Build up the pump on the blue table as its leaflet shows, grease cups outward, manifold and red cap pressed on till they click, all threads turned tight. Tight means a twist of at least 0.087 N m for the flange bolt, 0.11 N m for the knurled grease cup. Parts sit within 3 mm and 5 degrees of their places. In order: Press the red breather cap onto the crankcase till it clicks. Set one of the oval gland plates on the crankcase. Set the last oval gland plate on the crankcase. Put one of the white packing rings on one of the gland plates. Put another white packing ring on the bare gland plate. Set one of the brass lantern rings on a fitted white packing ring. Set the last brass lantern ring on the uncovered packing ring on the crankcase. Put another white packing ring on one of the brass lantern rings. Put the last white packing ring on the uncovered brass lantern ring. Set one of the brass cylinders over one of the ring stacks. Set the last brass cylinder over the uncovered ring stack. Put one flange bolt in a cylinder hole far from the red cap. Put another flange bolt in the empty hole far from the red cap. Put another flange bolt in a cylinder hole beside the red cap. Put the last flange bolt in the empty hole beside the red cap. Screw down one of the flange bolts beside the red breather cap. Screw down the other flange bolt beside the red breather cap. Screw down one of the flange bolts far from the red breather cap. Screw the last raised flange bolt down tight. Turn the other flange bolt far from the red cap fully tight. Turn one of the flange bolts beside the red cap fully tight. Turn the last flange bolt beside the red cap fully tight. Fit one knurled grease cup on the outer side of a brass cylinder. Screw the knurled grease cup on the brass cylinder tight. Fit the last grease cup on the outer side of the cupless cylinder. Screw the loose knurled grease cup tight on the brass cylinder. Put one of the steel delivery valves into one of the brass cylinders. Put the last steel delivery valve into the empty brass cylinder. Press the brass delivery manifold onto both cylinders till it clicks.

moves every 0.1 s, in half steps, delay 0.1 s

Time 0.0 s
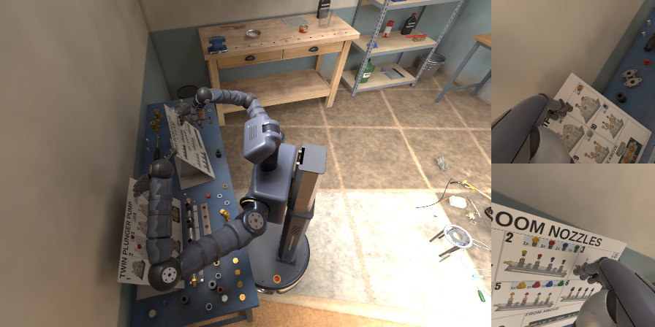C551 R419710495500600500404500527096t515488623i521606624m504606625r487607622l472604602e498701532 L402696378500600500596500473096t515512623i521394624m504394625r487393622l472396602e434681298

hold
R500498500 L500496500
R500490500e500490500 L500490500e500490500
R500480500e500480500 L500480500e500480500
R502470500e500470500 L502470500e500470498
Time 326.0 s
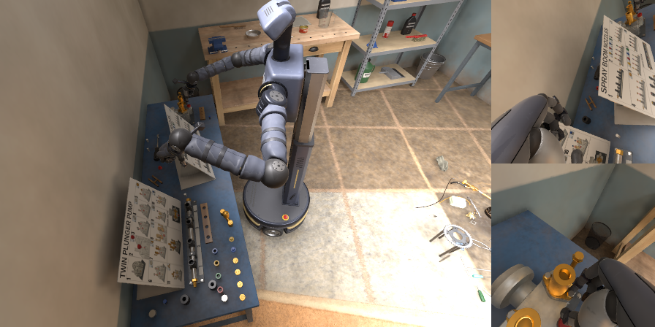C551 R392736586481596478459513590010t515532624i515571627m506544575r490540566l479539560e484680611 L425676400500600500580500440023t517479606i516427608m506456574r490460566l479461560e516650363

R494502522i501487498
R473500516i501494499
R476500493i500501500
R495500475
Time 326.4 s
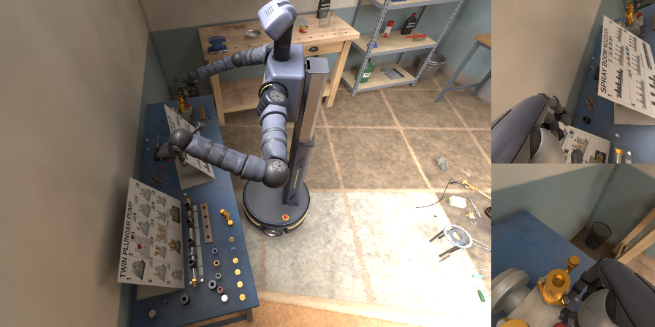C551 R389737588482596477459513590006t515531624i516561625m506544575r490540566l479539560e482680610 L426676400500600500580500440023t517479606i516427608m506456574r490460566l479461560e516650363

R512498469i500502500
R524500479
R527502501i500492498
R520504518i500487498
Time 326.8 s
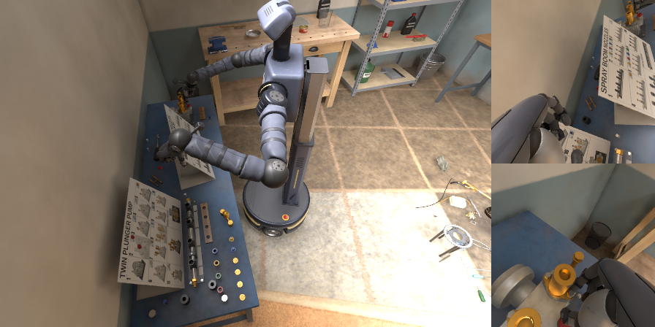C551 R392737586481596478459513590010t515532624i515570626m506544575r490540566l479539560e484680611 L425676400500600500580500440023t517479606i516427608m506456574r490460566l479461560e516650363

R494500522i501487498e499492506
R471500516i501495499e483490489
R476500493i500501500
R495500475
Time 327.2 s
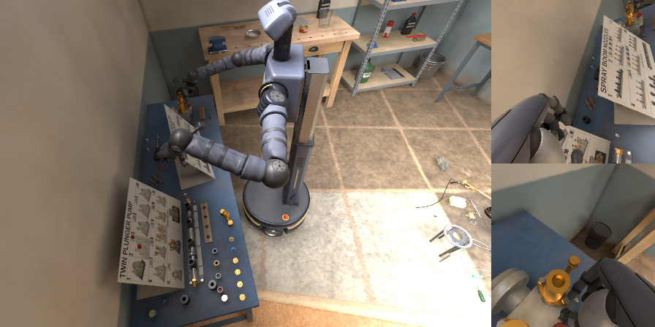C551 R389737588482596477459513590006t515531624i516561625m506544575r490540566l479539560e482679610 L426676400500600500580500440023t517479606i516427608m506456574r490460566l479461560e516650363

R512500471i500502500
R524500479i500498500
R527502501i500493499
R520504518i501487498
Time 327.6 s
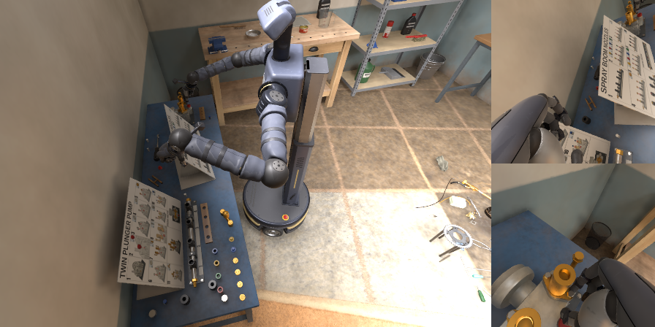C551 R392736586481596478459513590010t515532624i514570627m506544575r490540566l479539560e484680611 L425676400500600500580500440023t517479606i516427608m506456574r490460566l479461560e516650363

R494502522i501488498
R473500516i501495499
R476500493i500501500
R493500475
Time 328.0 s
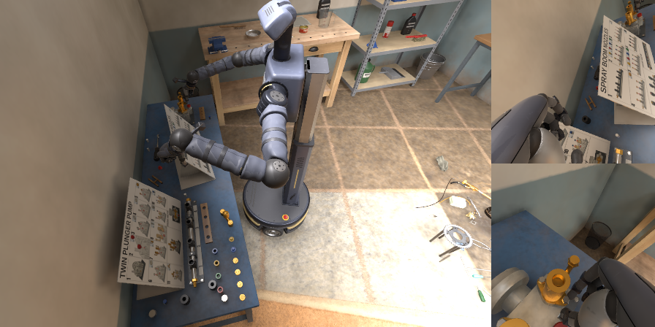C551 R389737588482596477459513590006t515531624i516561625m506544575r490540566l479539560e482680610 L426676400500600500580500440023t517479606i516427608m506456574r490460566l479461560e517650363

R512500471i500501500
R524500479e506498509
R527502501i500492499
R520504518i501487498
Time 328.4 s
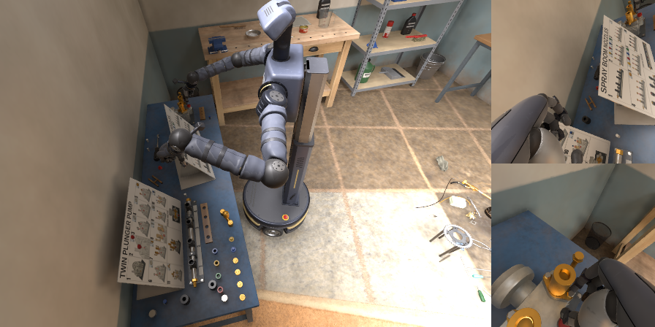C551 R392737586481596478459513590010t515532624i515570627m506544575r490540566l479539560e483680611 L425676400500600500580500440023t517479606i516427608m506456574r490460566l479461560e516650363

R494500522i501487498
R471500518i501495499
R473500508i500501500
Ri500503500
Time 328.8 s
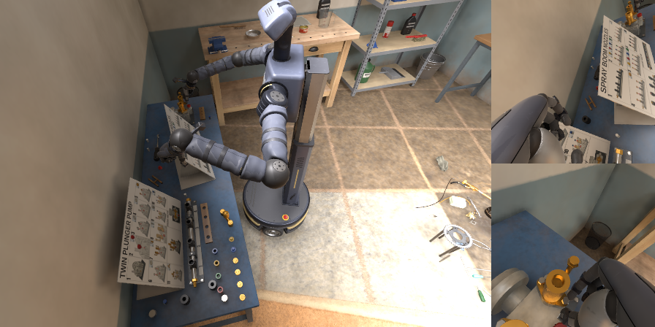C551 R389737589482596477458513590005t515531624i516559625m506544575r490540566l479539560e482679610 L426676400500600500580500440023t517479606i516427608m506456574r490460566l479461560e516650363

hold
hold
hold
hold
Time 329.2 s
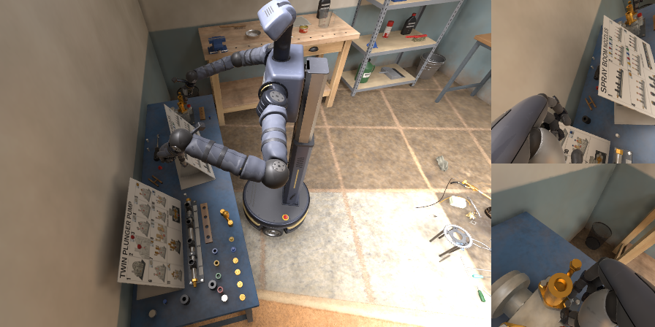C551 R389736589481596477458513590006t515532624i516562625m506544575r490540566l479539560e482679610 L426676400500600500580500440023t517479606i516427608m506456574r490460566l479461560e516650363

R500502502
R500502502
hold
R500500500
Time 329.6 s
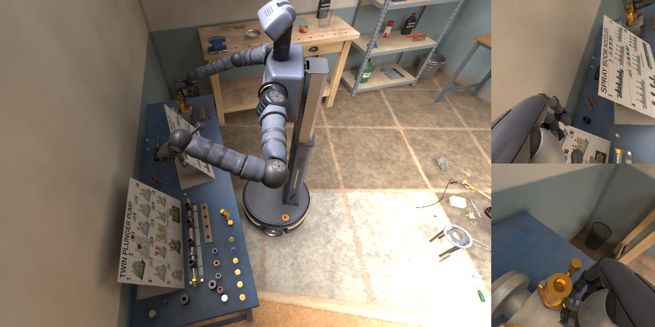C551 R389737589481596477458513590006t515532624i516562625m506544575r490540566l479539560e482679610 L426676400500600500580500440023t517479606i516427608m506456574r490460566l479461560e516650363

hold
hold
R503500485
R506500470
R514502470
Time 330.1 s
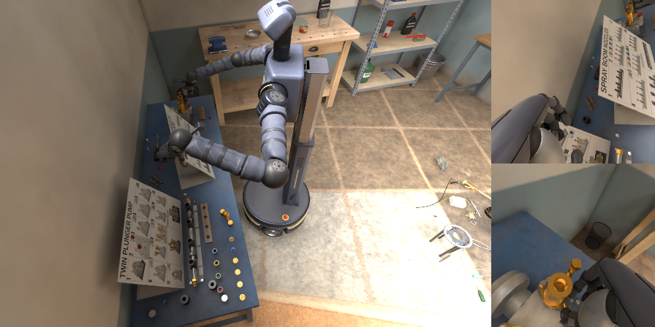C551 R389737587481596477459513590007t515532624i516563625m506544575r490540566l479539560e482680609 L426676400500600500580500440023t517479606i516427608m506456574r490460566l479461560e516650363

R520502479i500497500
R525504501i500492499
R518506517i501488498
R494502522i501488498
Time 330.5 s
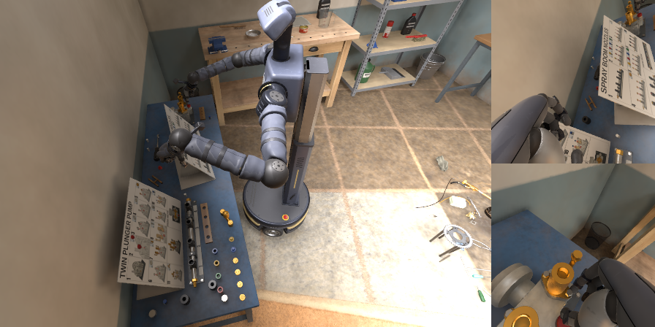C551 R393737586481596478459513590008t515531624i515566626m506543575r490540566l479539560e485680612 L425676400500600500580500440023t517479606i516427608m506456574r490460566l479461560e516650363

R471500516i500496499
R474500493i500501500
R493500475i500503500e487496488
R512498471i500502500
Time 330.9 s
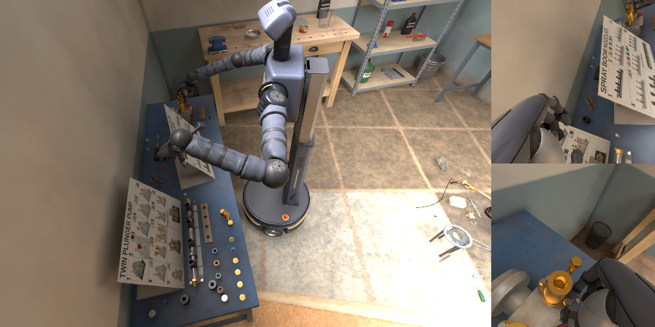C551 R389737588482596477459513590007t515531624i515563626m506544575r490540566l479539560e482680609 L425676400500600500580500440023t517479606i516427608m506456574r490460566l479461560e516650363

R522498477
R524502499i501492499
R518502519i501488498
R494502522i501488498
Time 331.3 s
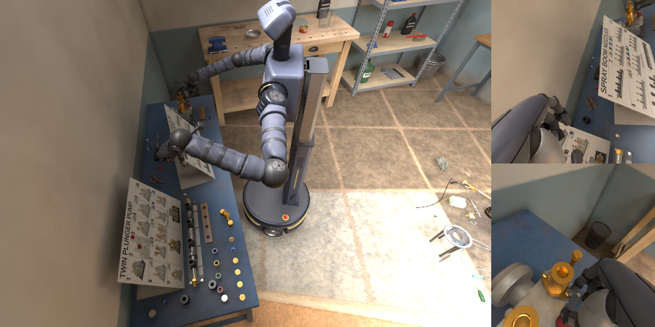C551 R393737586481596478459513590009t515531624i515567626m506543575r490540566l479539560e485680612 L425676400500600500580500440023t517479606i516427608m506456574r490460566l479461560e516650363

R473500516i500495499
R476500493i500501500
R493500475
R512500471
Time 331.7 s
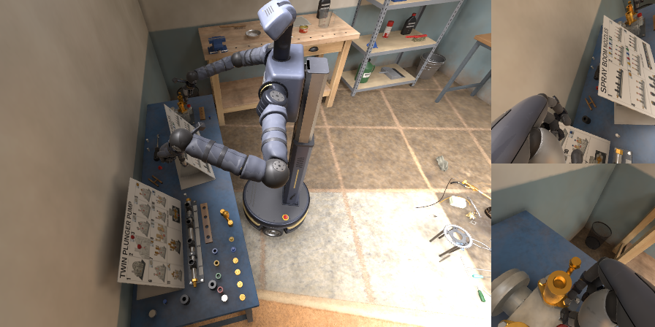C551 R389737587482596477459513590007t515531624i515563625m506544575r490540566l479539560e482680609 L425676400500600500580500440023t517479606i516427608m506456574r490460566l479461560e516650363

R522500477
R524502499i501491499
R518502519i501487498
R494500522i501488498e499490506
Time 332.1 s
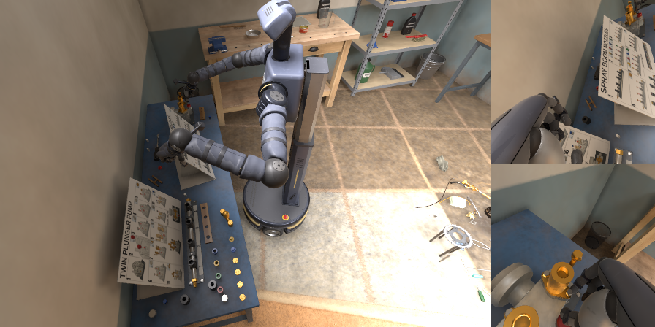C551 R393737586481596478459513590008t515531624i515567626m506544575r490540566l479539560e485681611 L425676400500600500580500440023t517479606i516427608m506456574r490460566l479461560e516650363

R471500516i501495499
R476500493i500501500
R495500475i500503501
R512498471
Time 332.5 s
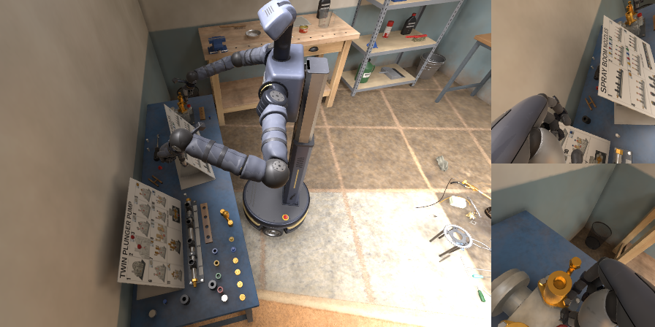C551 R389737588482596477459513590007t515531624i515563626m506544575r490540566l479539560e482679609 L425676400500600500580500440023t517479606i516427608m506456574r490460566l479461560e516650363

R522500477i500497499
R524504499i501492498
R518504519i501488497
R494500522i502489498
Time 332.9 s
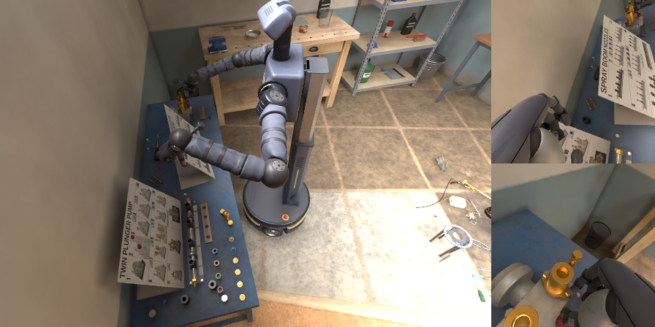C551 R393737586481596478459513590008t515531624i515566626m506544575r490540566l479539560e485680612 L425676400500600500580500440023t517479606i516427608m506456574r490460566l479461560e516650363

R473500516
R476500493i500501501
R493500475i499502501
R512500471i499502500
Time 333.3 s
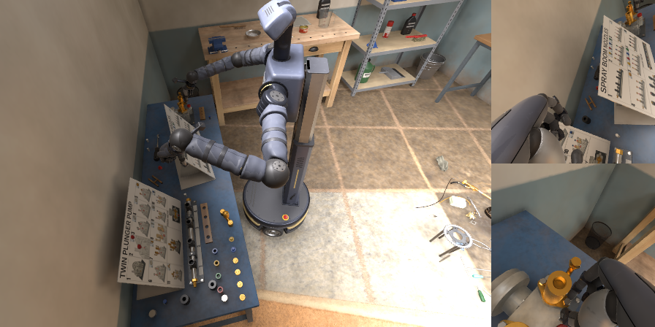C551 R389737587481596477459513590006t515531624i516562626m506544575r490540566l479539560e482680609 L426676400500600500580500440023t517479606i516427608m506456574r490460566l479461560e516650363

R522502479
R525506501i501493498e514498518
R520506518i501488498
R494500522i501488498
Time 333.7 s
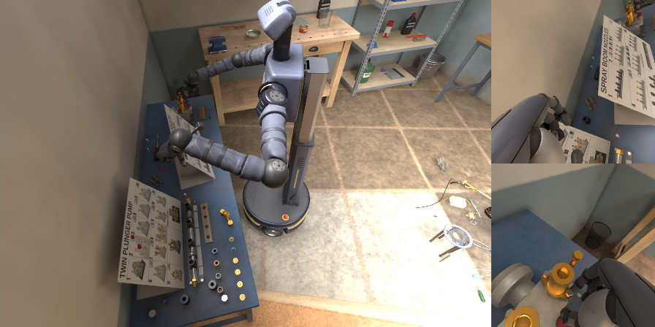C551 R393737586481596478459513590009t515531624i515567626m506543575r490540566l479539560e484680612 L425676400500600500580500440023t517479606i516427608m506456574r490460566l479461560e516650363

R473498516i501495499
R476500493i500501500
R495500475
R512500471
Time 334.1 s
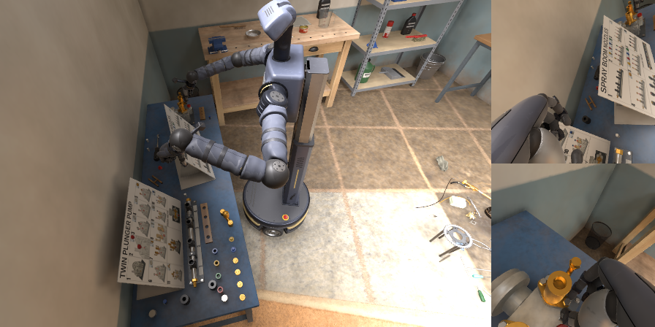C551 R389737587482596477459513590007t515531624i515563625m506544575r490540566l479539560e482680609 L425676400500600500580500440023t517479606i516427608m506456574r490460566l479461560e516650363

R522502479i500498500
R525504501i500492499
R520506518i501488498
R496502521i501488498
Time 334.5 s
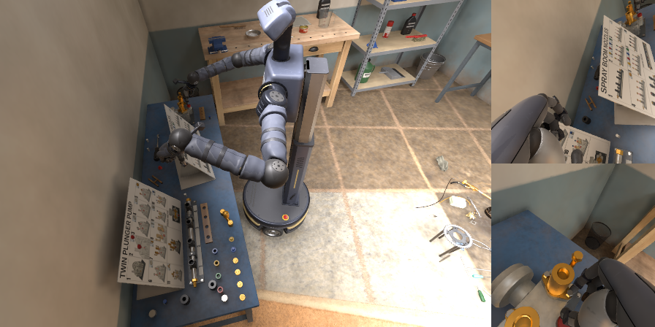C551 R392737586481596478459513590009t515531624i515567626m506543575r490540566l479539560e485680611 L425676400500600500580500440023t517479606i516427608m506456574r490460566l479461560e516650363

R473500518
R473500510i500501500
hold
hold
